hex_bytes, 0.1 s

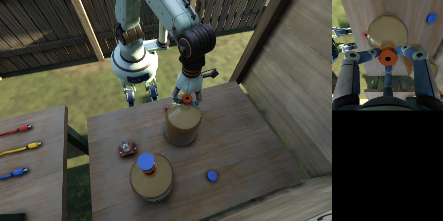R 82 503 360, 1 100 0, -24 1 -97, 33, tips 0 -25 144, 24 10 145, -18 13 143. Base. Camera 1497, 0 85 52, 100 0 0

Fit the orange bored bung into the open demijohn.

7FC800859800800800DF5800800800800800800800800800800800800
